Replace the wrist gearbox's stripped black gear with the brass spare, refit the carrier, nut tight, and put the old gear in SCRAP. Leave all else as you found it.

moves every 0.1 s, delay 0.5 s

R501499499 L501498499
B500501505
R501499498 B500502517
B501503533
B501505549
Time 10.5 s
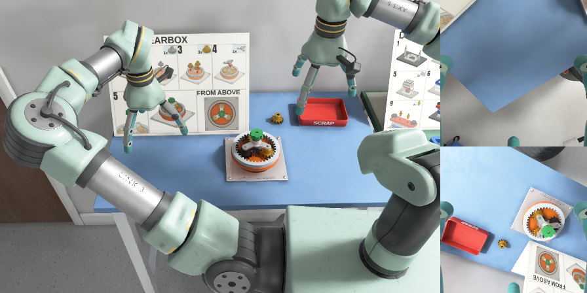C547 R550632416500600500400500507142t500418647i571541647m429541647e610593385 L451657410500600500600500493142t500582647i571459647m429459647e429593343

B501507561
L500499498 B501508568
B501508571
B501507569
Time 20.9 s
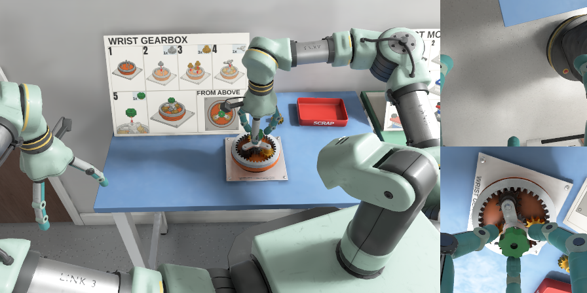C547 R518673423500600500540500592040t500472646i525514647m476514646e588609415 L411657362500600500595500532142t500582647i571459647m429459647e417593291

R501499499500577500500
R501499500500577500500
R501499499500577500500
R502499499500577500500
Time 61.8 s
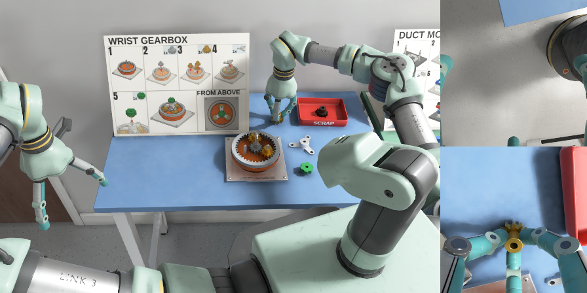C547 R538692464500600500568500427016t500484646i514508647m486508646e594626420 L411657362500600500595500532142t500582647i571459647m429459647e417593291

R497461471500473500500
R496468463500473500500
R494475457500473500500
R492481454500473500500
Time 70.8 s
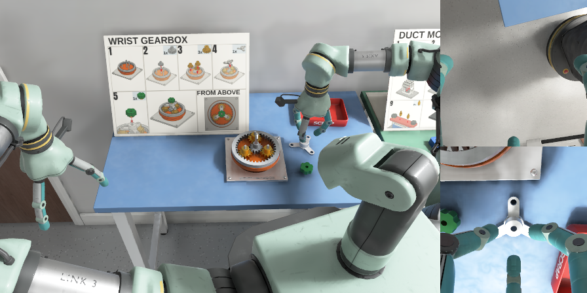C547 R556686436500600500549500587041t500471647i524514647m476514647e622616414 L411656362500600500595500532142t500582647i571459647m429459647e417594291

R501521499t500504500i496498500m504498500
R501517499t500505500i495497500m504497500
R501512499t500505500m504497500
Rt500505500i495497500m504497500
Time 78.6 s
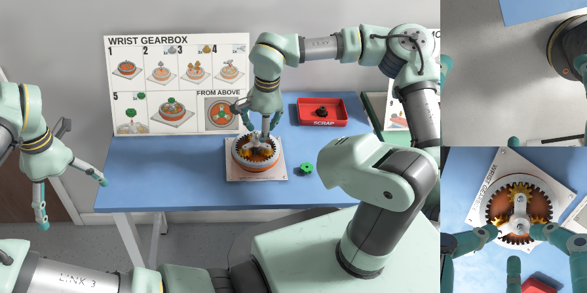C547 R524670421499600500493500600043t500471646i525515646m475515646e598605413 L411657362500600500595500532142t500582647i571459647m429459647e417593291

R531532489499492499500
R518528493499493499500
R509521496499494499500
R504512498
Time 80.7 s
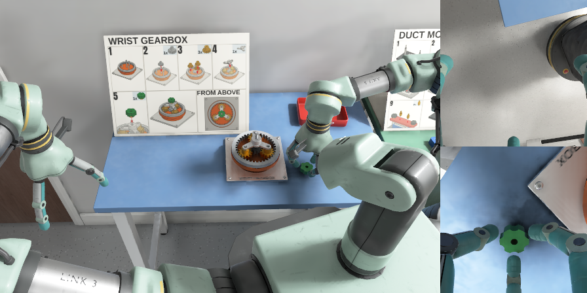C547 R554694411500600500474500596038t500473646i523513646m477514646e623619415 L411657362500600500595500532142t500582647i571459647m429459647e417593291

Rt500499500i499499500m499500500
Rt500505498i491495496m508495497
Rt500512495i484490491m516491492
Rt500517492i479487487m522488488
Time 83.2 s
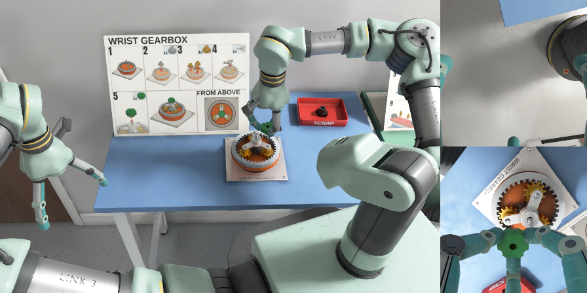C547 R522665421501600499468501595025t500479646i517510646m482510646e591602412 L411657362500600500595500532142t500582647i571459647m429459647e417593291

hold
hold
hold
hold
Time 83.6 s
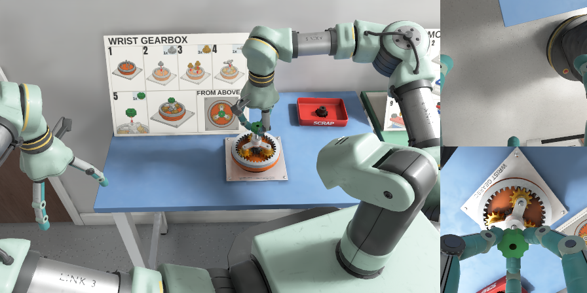C547 R518667423500600500468501595025t500479646i517510646m482510646e588604412 L411657362500600500595500532142t500582647i571459647m429459647e417593291

R502500500
R502501501
R502503501
R502504500
R502505500
R502506499
R501506499
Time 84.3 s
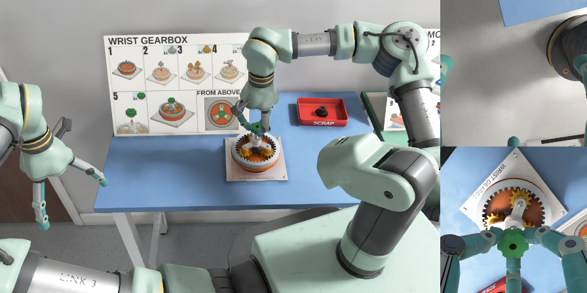C547 R518668423500600500468500595025t500479646i517510646m482510646e588604412 L411657362500600500595500532142t500582647i571459647m429459647e417593291

R501506499
R501506499
R501506499
R502506499
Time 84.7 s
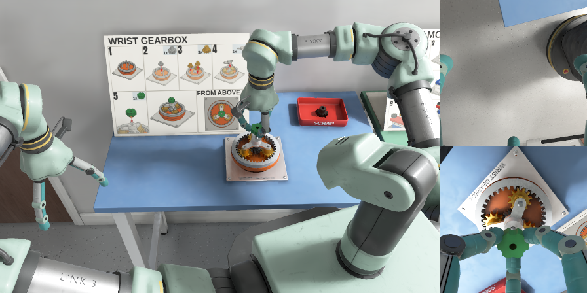C547 R518670423500600500468500595025t500479646i517510646m482510646e588605413 L411657362500600500595500532142t500582647i571459647m429459647e417593291

R502505500
R502503500
Rt500512494i486491492m514492492
Rt500514494i484490491m516491491
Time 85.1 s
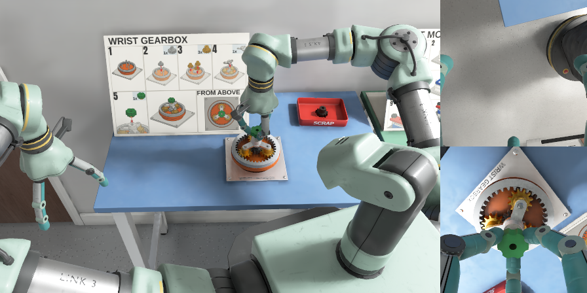C547 R518672423500600500468500595025t500479646i517510646m482510646e588606413 L411657362500600500595500532142t500582647i571459647m429459647e417593291

Rt500515493i482488489m518489490
Rt500516492i481488488m519489489
Ri481488489
R502501499t500517492i480488488m520488489
R502501499500503500500i479487488m521488488
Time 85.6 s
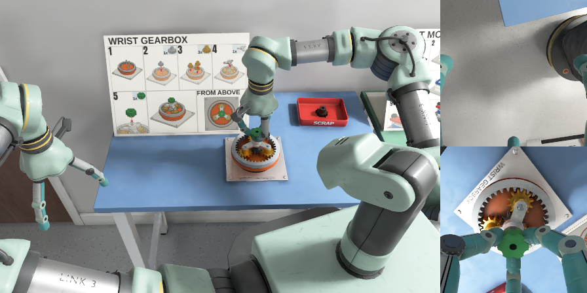C547 R518673423500600500468500595025t500479646i517510646m482510645e588607414 L411657362500600500595500532142t500582647i571459647m429459647e417593291

R502501499501508500500t500518491i479487487
R502501499500518500500
R502500499500529500500
R502501499500544500500
R502501499500558500500
R502501499500567500500
R502501499500571500500
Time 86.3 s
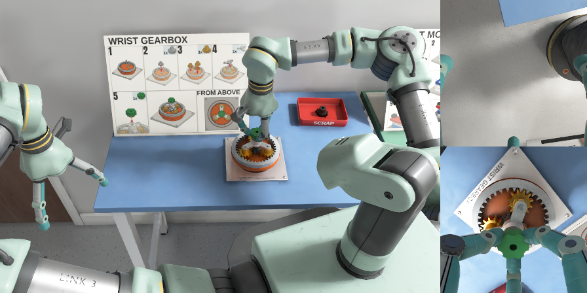C547 R518673423500600500472500596025t500480645i517510646m482511645e588607414 L411657362500600500595500532142t500582647i571459647m429459647e417593291

R502501499500573500500
R502501499500573500500i478487487m521486488
R502501499500573500500
R502501499500573500500
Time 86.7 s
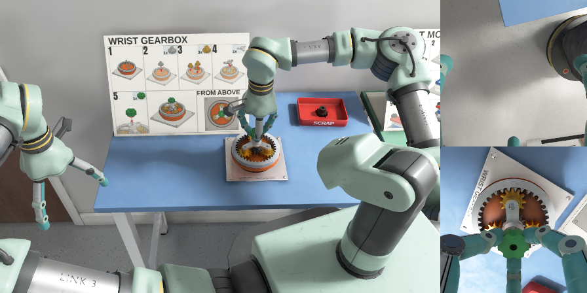C547 R518673423500600500518500598025t500480645i517510646m482511645e588608414 L411657362500600500595500532142t500582647i571459647m429459647e417593291

R502501499500573500500
R502501499500574500500
R502501498500574500500
R502501498500574500500
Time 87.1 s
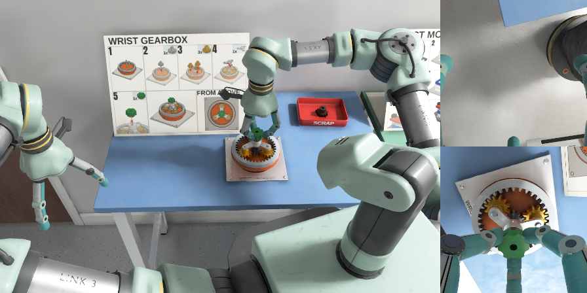C547 R518673423500600500581500558025t500480645i517510646m482511645e589609415 L411656362500600500595500532142t500582647i571459647m429459647e417593291

R502501499500573500500
R501501499500573501500
R501501499500573501500
R501501499500574501500
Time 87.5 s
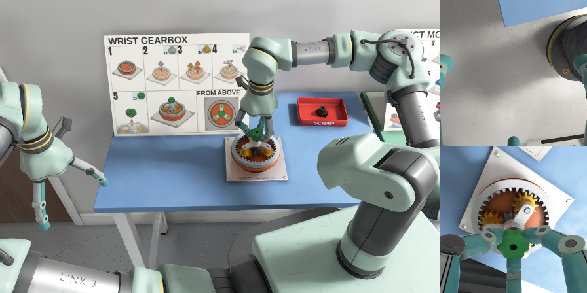C547 R518673423500600501599500484025t500480645i517510646m482511645e589611415 L411656362500600500595500532142t500582647i571459647m429459647e417593291

R501501499499574500500
R501501499499573500500
R501501499499573500500
R501501499500573500500
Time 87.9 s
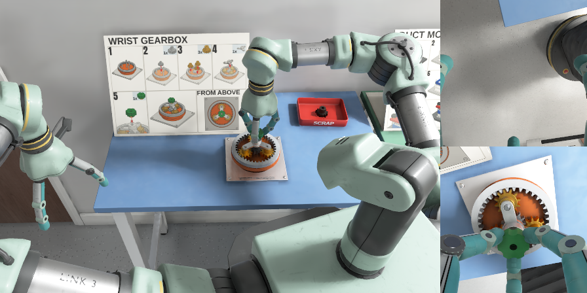C547 R518673423500600501559501419025t500480645i517510646m482511645e589613416 L411657362500600500595500532142t500582647i571459647m429459647e417593291

R501501499500573500500i477488487m520486488
R501501499500573500500
R501501499500574500500
R501501499500574500500
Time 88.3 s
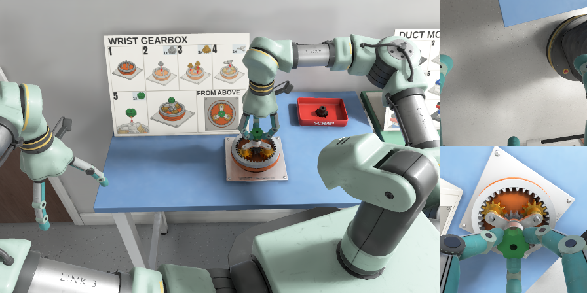C547 R518673423500600500485500401025t500480645i517510646m482511645e589615417 L411656362500600500595500532142t500582647i571459647m429459647e417593291

R501501499500574500500
R502501499500570500500t500513494i483491491m516489491
R502501499500550500500t500505498i494497497m506496497
R502501499500527500500t500499500i501500500m500501500
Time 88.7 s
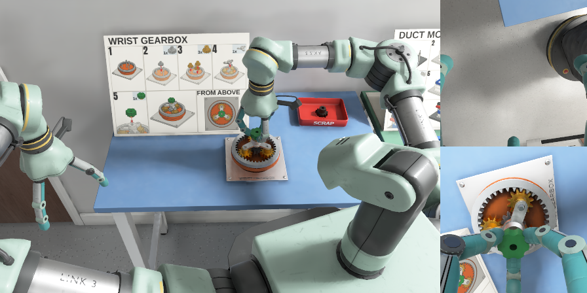C547 R518673423500600500420500440025t500480645i517510646m482510645e589618418 L411656362500600500595500532142t500582647i571459647m429459647e417593291

R502500499500505500500t500498500i502501500m499501500
R502500499500488500500t500497500i503501500m497501500
R501499499500467500500t500496500i503502500m497501500
R501498500500447500500m497501500
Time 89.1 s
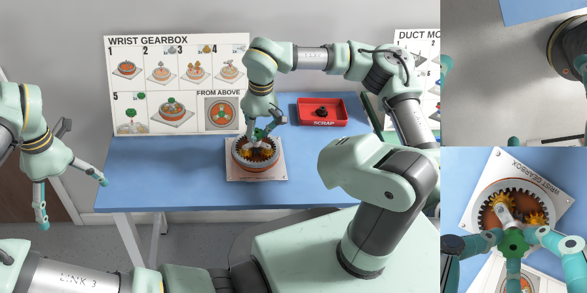C547 R518673423500600500401500513025t500480645i517510646m482510646e589621419 L411657362500600500595500532142t500582647i571459647m429459647e417593291

R501498499500433500500i503502500
R501499499500427500500t500498500i503502500m498501500
R501499499500424500500t500498501
R501499499500424500500
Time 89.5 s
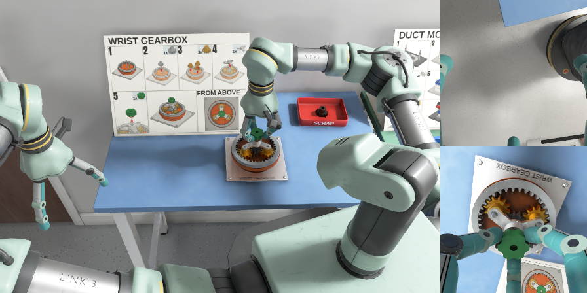C547 R518674423500600500402500520031t500477646i520512646m479512646e589621419 L411657362500600500595500532142t500582647i571459647m429459647e417593291

R502498500500423500500m499501501
R502498499500423500500
R502498499500423500500
R501499499500423500500t500499500i501500501
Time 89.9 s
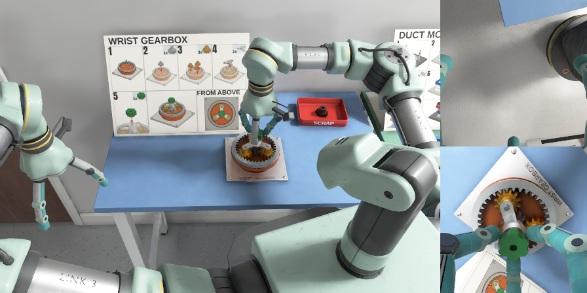C547 R518674423500600500412500453037t500473646i523514646m477513646e589617418 L411656362500600500595500532142t500582647i571459647m429459647e417593291

R501499499500423500500
R501499500500423500500
R501499500500423500500
R502499500500423500500
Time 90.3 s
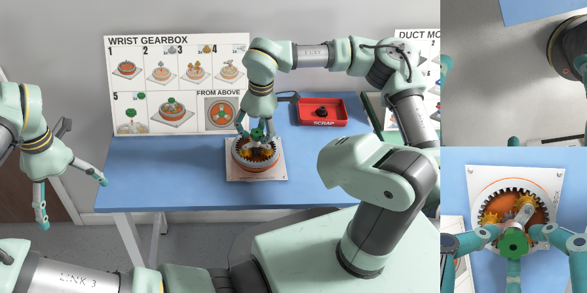C547 R518674423500600500475500403040t500472647i524514646m476514647e589614417 L411657362500600500595500532142t500582647i571459647m429459647e417593291

R502499499500423500500
R502499499500424500500
R501498499500424500500
R501498499500423500500
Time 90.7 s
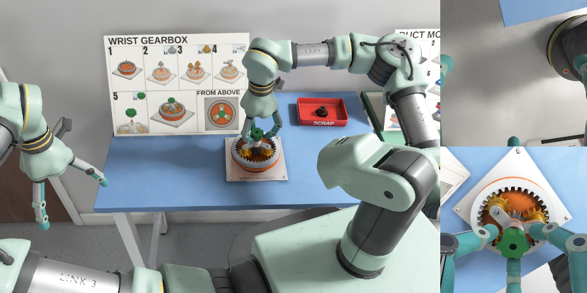C547 R518674423500600500554500416041t500471647i525514647m475514647e589612416 L411657362500600500595500532142t500582647i571459647m429459647e417593291

R501498500500423500500
R502499499500423500500
R501499499500423500500
R501499499500423500500
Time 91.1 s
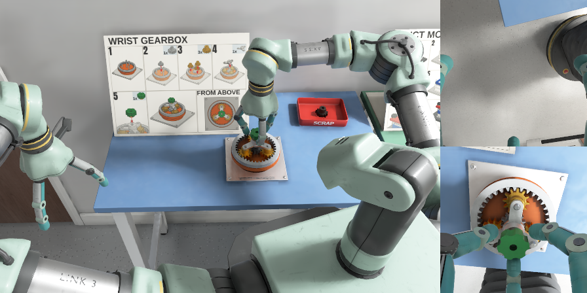C547 R518674423500600500599500483041t500471647i525514647m475514647e589609415 L411657362500600500595500532142t500582647i571459647m429459647e417593291

R501499499500423500500
R502499499500425500500t500504500i495498500m504498500
R502499500500436500500t500505500i495497500m505497500
R502499500500450500500t500505500i495497500
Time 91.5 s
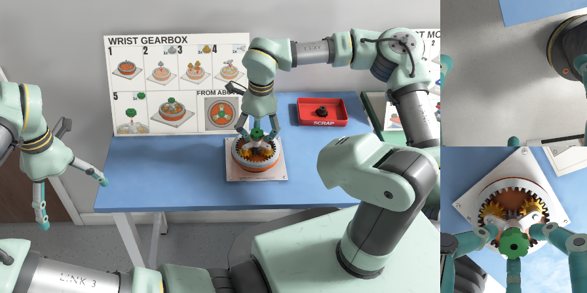C547 R518674423500600500579500561041t500471647i525514647m475514647e588608414 L411657362500600500595500532142t500582647i571459647m429459647e417593291

R501499500500469500500t500505500i495497500m505497500
R501499499t500505500i495497500m505497500
Rt500505500i494497500m505497500
Rt500504498i494496497m506497497
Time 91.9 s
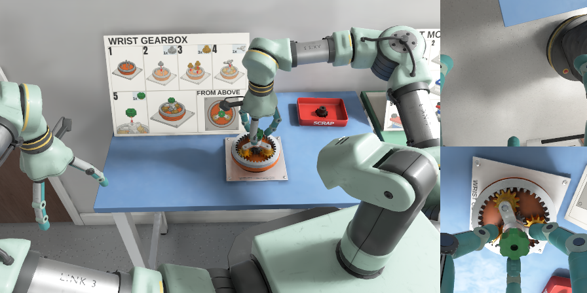C547 R518674423500600500510500600038t500473647i523514647m477514647e588607414 L411657362500600500595500532142t500582647i571459647m429459647e417593291

Rt500511495i485491492m515492492
Rt500517491i477486485m523487485
Rt500519490i476485484m525486484
Rt500518491
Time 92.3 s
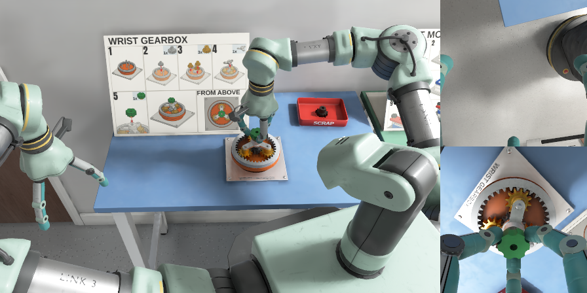C547 R518674423500600500475500597028t500478647i519511648m481511647e588606413 L411657362500600500595500532142t500582647i571459647m429459647e417593291

Rm524487485
R501498498
hold
hold
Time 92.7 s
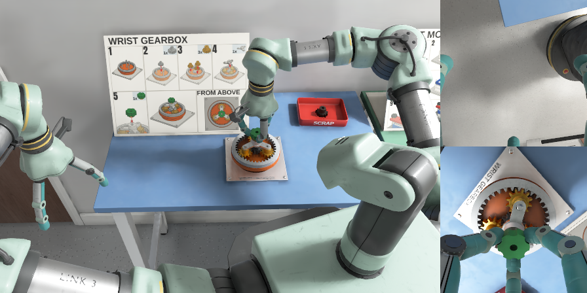C547 R518674423500600500475500597025t500480646i517511647m482510646e588606414 L411657362500600500595500532142t500582647i571459647m429459647e417593291

R501498498500512500500
R501498498500525500500
R501498498500543500500
R501498498500557500500
R501498498500566501500
R501498498500571501500
R502498498500572501500e500509504
R501498498500573500500
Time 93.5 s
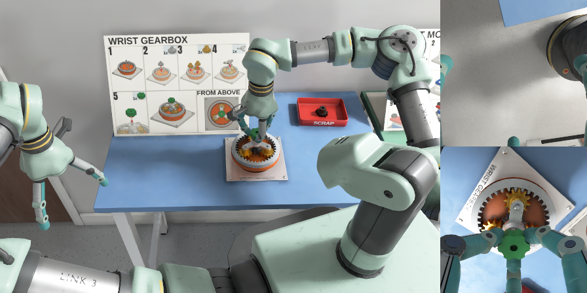C547 R518674423500600500495500600025t500480646i517511647m482510646e588606414 L411657362500600500595500532142t500582647i571459647m429459647e417593291

R501498498500573500500
R501498499500573500500
R501498499500573501500
R502498499500573501500
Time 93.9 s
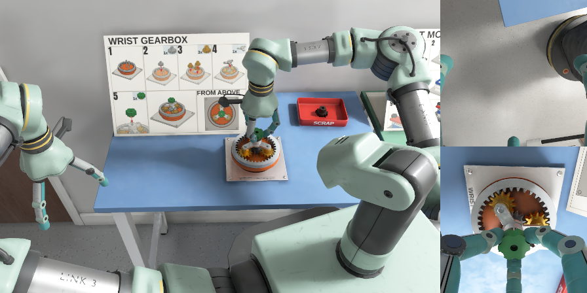C547 R518674423500600500562500579025t500480646i518511647m483511646e588608414 L411657362500600500595500532142t500582647i571459647m429459647e417593291

R502498499500573501500
R502498499500572500500
R501498499500572500500
R501498499500572500500
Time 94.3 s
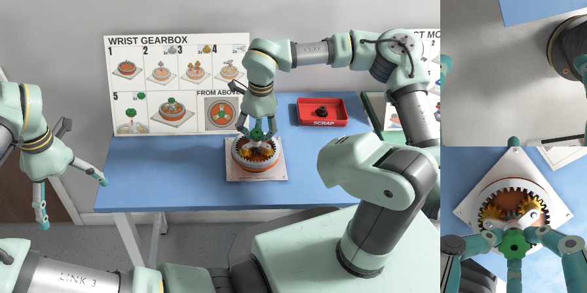C547 R518674423500600500599500513025t500480646i518510647m483511646e588610415 L411657362500600500595500532142t500582647i571459647m429459647e417593291

R501498498500573500500
R502498499500573501500i475487485m522486486
R502498499500572500500
R502498498500572501500
